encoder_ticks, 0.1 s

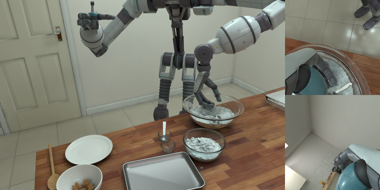R joints 28 45 -6 129 59 -26 87, 632 -165 512, 27 96 7, 96 -27 10, 119, tips 21 -14 152, 30 130 154, 6 130 155. L joints 104 62 -123 125 58 -68 -15, 468 344 89, 8 70 -71, -12 72 69, 20, tips 22 -38 153, 30 -78 155, 6 -79 155. Torso joints 530. Camera 1559 468 642, -81 -39 -43, -41 91 -6
2361,2562,1984,3518,2723,1748,3036,119,21,-14,152,30,130,154,6,130,155,3233,2758,653,3473,2711,1278,1873,20,22,-38,153,30,-78,155,6,-79,155,530

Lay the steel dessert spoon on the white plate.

2361,2563,1984,3518,2724,1749,3035,119,21,-14,152,30,130,154,6,130,155,3228,2758,653,3476,2695,1277,1891,20,21,-38,153,30,-77,155,6,-78,155,530
